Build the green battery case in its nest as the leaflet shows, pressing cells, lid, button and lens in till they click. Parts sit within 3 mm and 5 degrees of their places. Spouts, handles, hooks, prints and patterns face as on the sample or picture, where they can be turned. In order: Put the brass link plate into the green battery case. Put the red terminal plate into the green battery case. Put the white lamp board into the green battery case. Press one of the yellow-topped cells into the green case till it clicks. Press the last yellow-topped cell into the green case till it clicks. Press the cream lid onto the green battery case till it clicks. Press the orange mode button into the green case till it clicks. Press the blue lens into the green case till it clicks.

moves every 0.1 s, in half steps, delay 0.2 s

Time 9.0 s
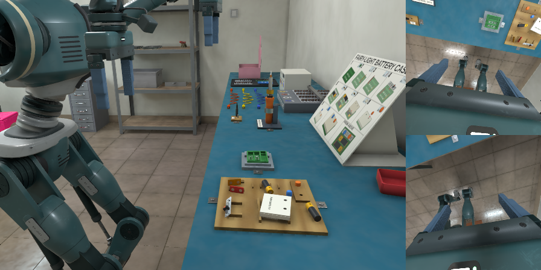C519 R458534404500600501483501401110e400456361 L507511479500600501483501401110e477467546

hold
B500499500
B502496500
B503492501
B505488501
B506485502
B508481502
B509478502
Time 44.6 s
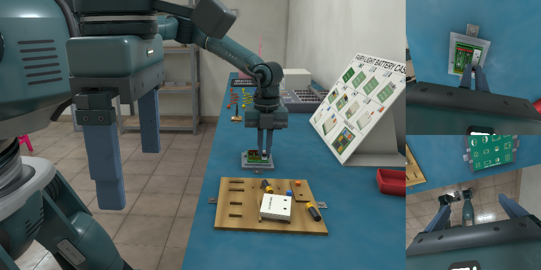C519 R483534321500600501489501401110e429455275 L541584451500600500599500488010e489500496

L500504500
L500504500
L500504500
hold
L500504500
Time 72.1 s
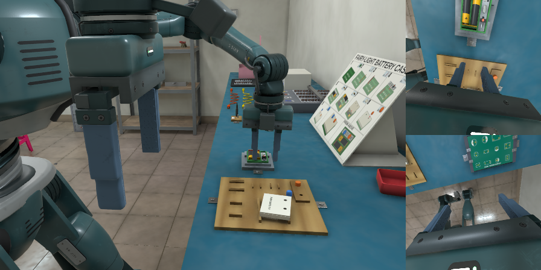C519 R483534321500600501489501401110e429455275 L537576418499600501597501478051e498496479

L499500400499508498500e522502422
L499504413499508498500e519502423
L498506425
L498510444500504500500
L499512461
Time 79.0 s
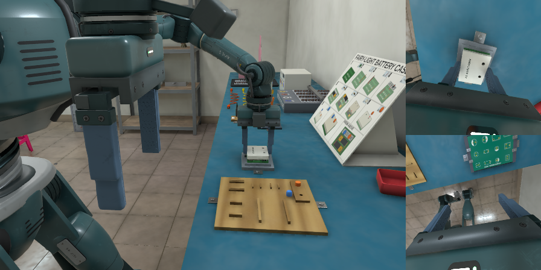C519 R483534321500600501489501401110e429455275 L537584454500600500599500488056e485499499

L500508500
L500512500
L500516500
L500520500
L500522500
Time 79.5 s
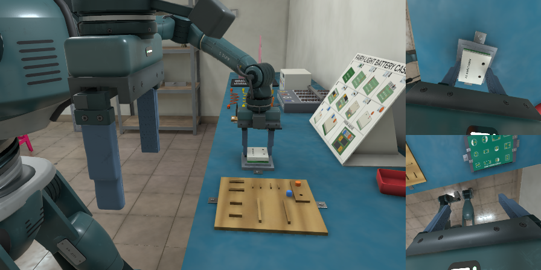C519 R483534321500600501489501401110e429455275 L537585454500600500599500488056e486500499

L500522500500500500500
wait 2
L498526501500500500490
L498530501
L498534501
L498536501
L498540501
L498544501
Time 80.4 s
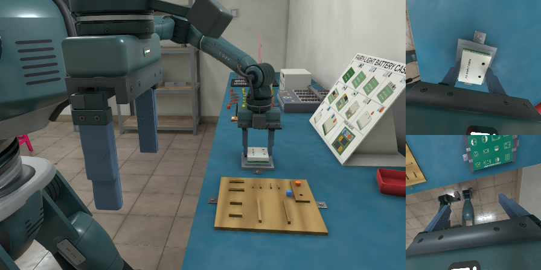C519 R482534321500600501489501401110e429455275 L537585454500600500599500488056e486500499

hold
hold
hold
L498522501
L498504501500500500510
L500500500
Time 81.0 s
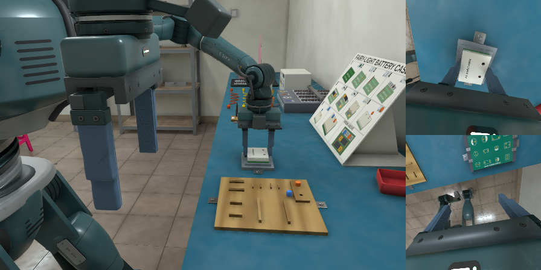C519 R482534321500600501489501401110e429456275 L537585454500600500599500488056e486500499

hold
L499496498
hold
hold
hold
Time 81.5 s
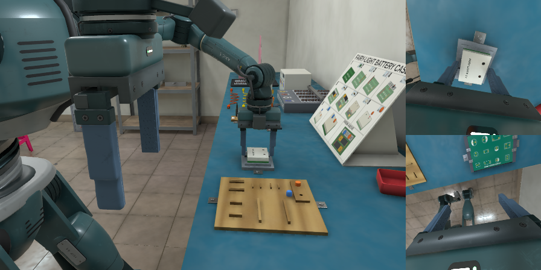C519 R483534321500600501489501401110e429455275 L537585454500600500599500488066e486500499

L500488500
L504476493
L512466471
L524464447500500500460
L535474422500500500460e543486441
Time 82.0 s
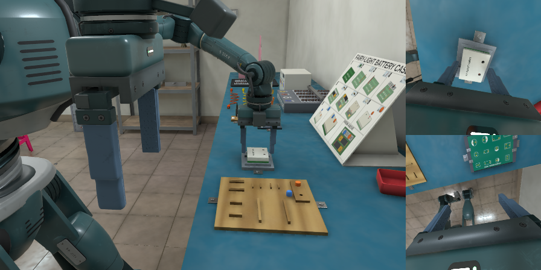C519 R483534321500600501489501401110e429455275 L538582453500600500599500488066e486498498

L540490406500500500460e551494422
L543498401500500500468e549502414
L540502406
L535502416
L530506428
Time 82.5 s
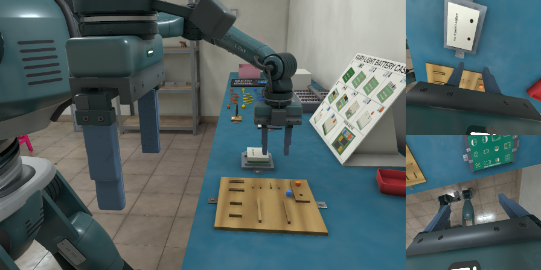C519 R483534321500600501489501401110e429455275 L547577431500600500599500488034e498498478

L523510445
L517512461
L510512478
L505510490
L503508497
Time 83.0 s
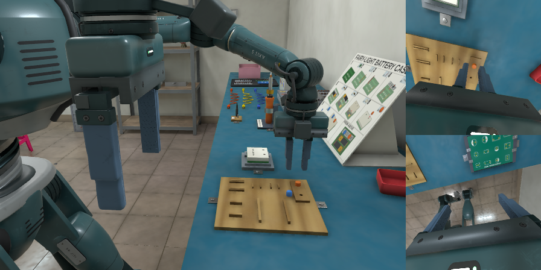C519 R483534321500600501489501401110e429455275 L554579415500600500599500488024e503501464

L500506500
hold
hold
hold
L499510498
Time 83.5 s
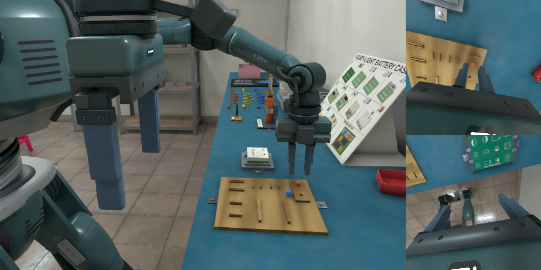C519 R483534321500600501489501401110e429455275 L554580415500600500599500488024e503502464

L497520497
L497528497
L499530498
L500524500
L500514500
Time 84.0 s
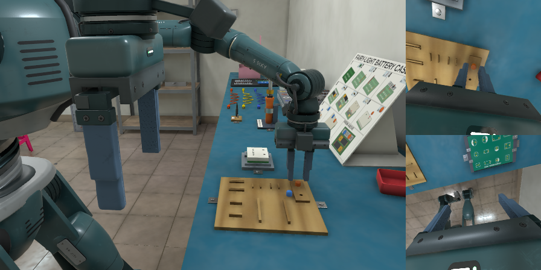C519 R483534321500600501489501401110e429455275 L554586414500600500599500488024e503505463

L500504500
hold
L500500500500500500484
hold
hold
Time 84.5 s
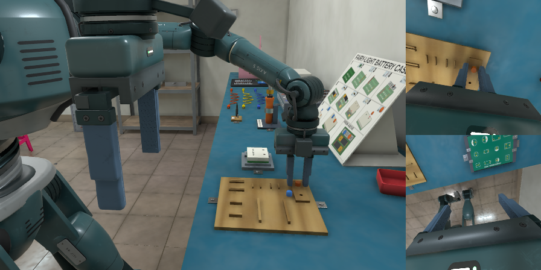C519 R483534321500600501489501401110e429455275 L554587414500600500599500488022e503506462

hold
hold
hold
L498488501500500500495
L499474502
L495454512
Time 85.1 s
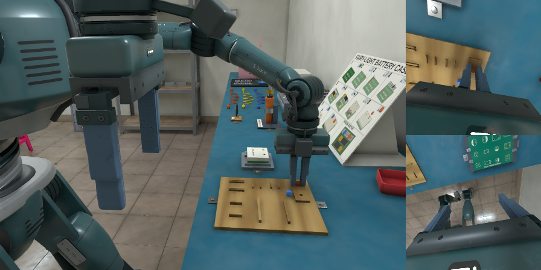C519 R483534321500600501489501401110e429455275 L554586414500600500599500488011e503506463

L492444528
L480454558500500500504
L470474587
L466492600e463482591
L465500598e459484584
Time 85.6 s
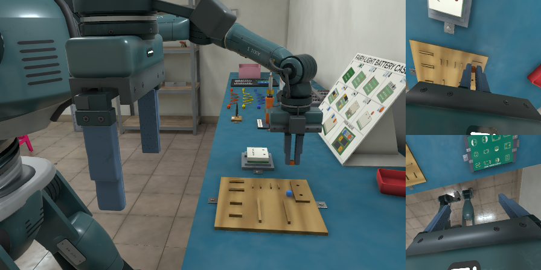C519 R483534321500600501489501401110e429455275 L550576426501600500599499488011e499498476

L469504585
L474508573
L481514556
L487516540
L492514521
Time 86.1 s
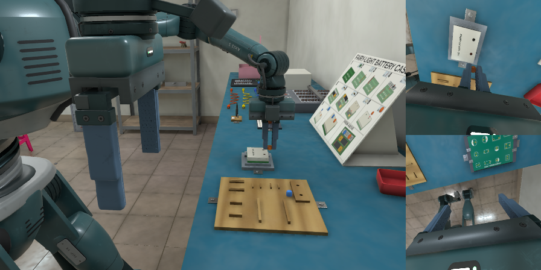C519 R483534321500600501489501401110e429455275 L542577447500600500599500488011e490497494

L497512509
L499508502
L501506502
hold
hold
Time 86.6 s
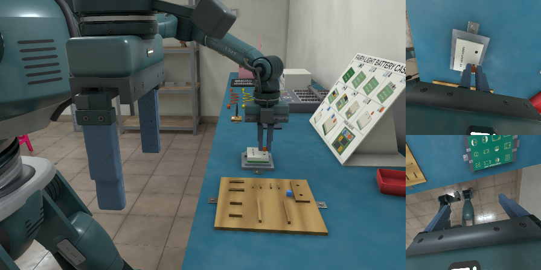C519 R483534321500600501489501401110e429455275 L541580450500600500599500488011e488498496

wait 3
L500502500
L500506500
L500508500
L500508500
L500508500
L500508500
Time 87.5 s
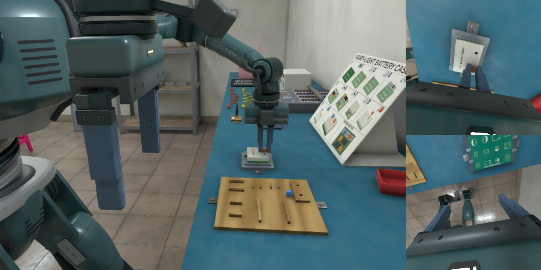C519 R483534321500600501489501401110e429455275 L541581450500600500599500488011e489499495

L500510500
L499512498
L499514498
L499518498
L499518498
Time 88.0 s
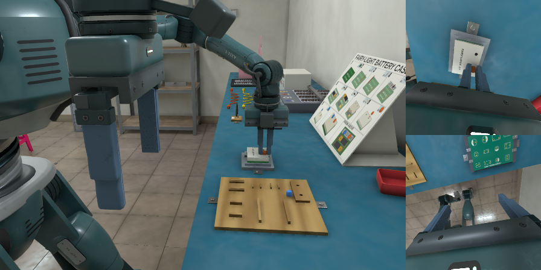C519 R483534321500600501489501401110e429455275 L541583450500600500599500488011e489499495

hold
hold
L499508498
L499500498498500501510
L499498498
hold
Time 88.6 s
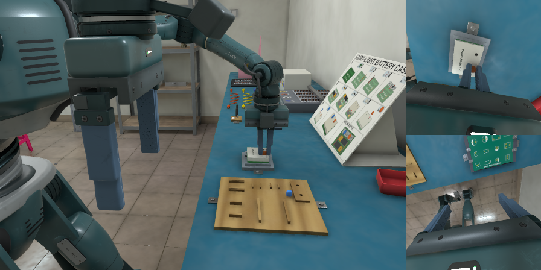C519 R483534321500600501489501401110e429455275 L541583450500600500599500488017e489499495

hold
hold
hold
L499490498
L500480494
L505468474
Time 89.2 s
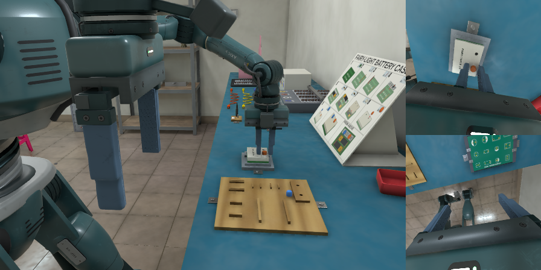C519 R483534321500600501489501401110e429455275 L541582450500600500599500488021e489499496

L506466452500500500503
L509474426e530482453
L510488409
L511496398
L511500398
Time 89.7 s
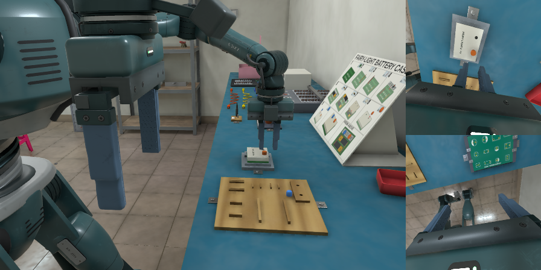C519 R483534321500600501489501401110e429455275 L543575435500600500599500488024e494496487

L510500403
L509502412
L508504424
L506510438
L505514455
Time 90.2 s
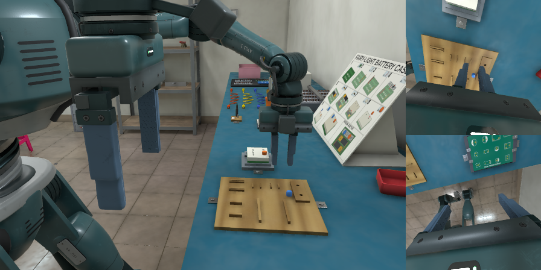C519 R483534321500600501489501401110e429455275 L545575413500600500599500488024e502498467

L503516470
L502514485
L500512494
L502506499
L500504500
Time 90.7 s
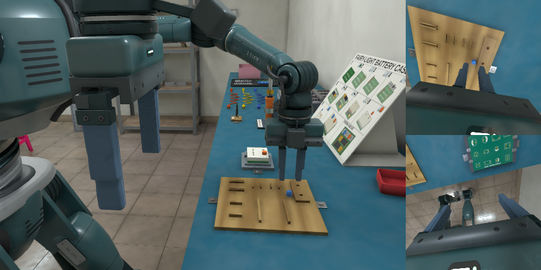C519 R483534321500600501489501401110e429455275 L546579404500600500599500488024e504501460

L500502500
hold
hold
L501510502
L501522504
L501532502
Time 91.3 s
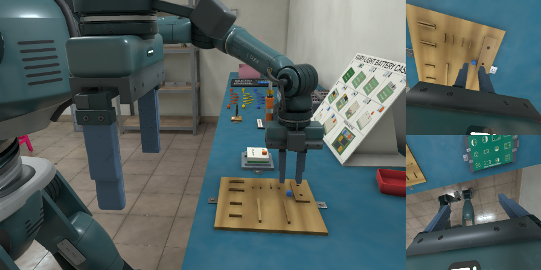C519 R483534321500600501489501401110e429455275 L546580404500600500599500488024e504502460

L500534500
L500526500
L500514500
L500506500
hold
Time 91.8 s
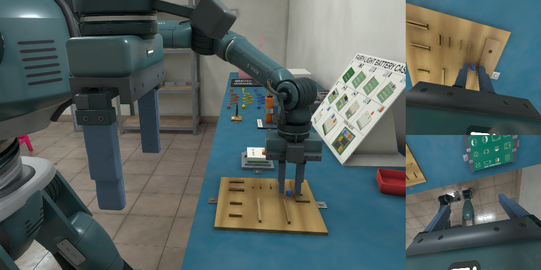C519 R483534321500600501489501401110e429455275 L547587404500600500599500488024e504505459

hold
L500498500500500500484
hold
hold
hold
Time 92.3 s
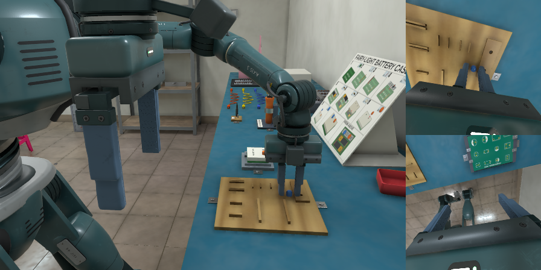C519 R483534321500600501489501401110e429455275 L547587404500600500599500488014e504506459

hold
L500500500500500500495
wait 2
L500490500
L501476502
L500456506e497470511
L499444517e496458520
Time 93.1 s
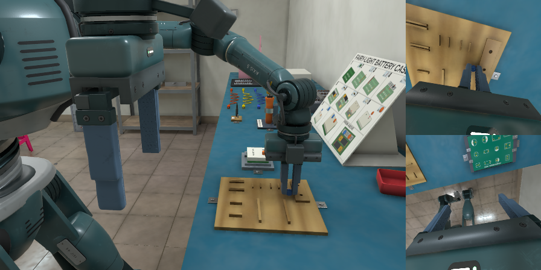C519 R483534321500600501489501401110e429455275 L547584404500600500599500488011e504504460

L497452551e488462550
L494470583e481478575
L491486601e474486585
L492494603
L492500603
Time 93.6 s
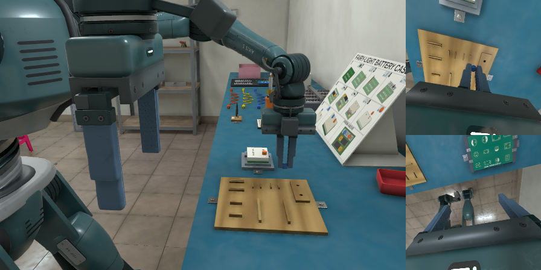C519 R483534321500600501489501401110e429455275 L545575420500600500599500488011e500496474

L492502603
L490502599
L492502592
L493506581
L493510567
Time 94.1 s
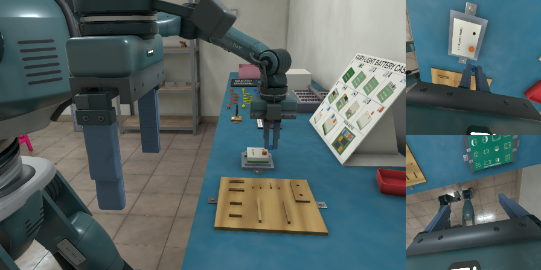C519 R483534321500600501489501401110e429455275 L543575446500600499599500488011e490496493

L496514549
L497514532
L499514519502500499500
L500510508
L499508502
